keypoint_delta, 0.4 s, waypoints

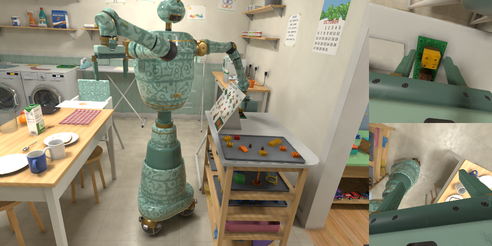R -292 187 948, 0 100 0, -79 0 -61, 110. L 479 567 1758, 0 100 2, 100 0 1, 58. Base. Camera 610, 2 37 93, 100 -5 0

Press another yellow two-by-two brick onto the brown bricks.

R500500500 L506472481488501499512501500 B500500500
